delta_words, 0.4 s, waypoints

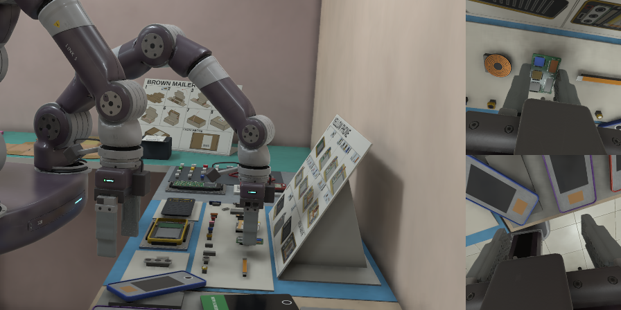R -168 333 964, 0 100 0, -18 0 -98, 94. L 58 414 1258, 0 100 0, -6 0 -100, 33. Base. Camera 455, 1 19 98, 100 -5 0

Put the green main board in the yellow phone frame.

R right 0 tipaway 0 L left 125 up 14 away 108 ccw 2 close 2 B500500500
